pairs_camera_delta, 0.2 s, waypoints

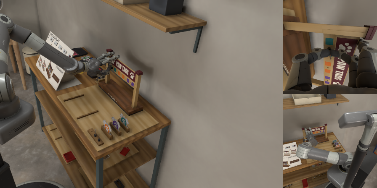R -205 -176 1524, 74 -6 67, 30 -86 -40, 0, tips 0 -12 157, 30 91 179, 0 8 159, -30 92 179. Base. Camera 937, 10 -82 -57

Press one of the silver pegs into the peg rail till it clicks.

position x=+1 y=+2 z=+4 rotation rx=-0.2 ry=-0.1 rz=+0.2 thumb thumb_x=+0 thumb_y=+23 thumb_z=-17 index index_x=+0 index_y=-27 index_z=+8 middle middle_x=+0 middle_y=-36 middle_z=-33 ring ring_x=+0 ring_y=-27 ring_z=+8
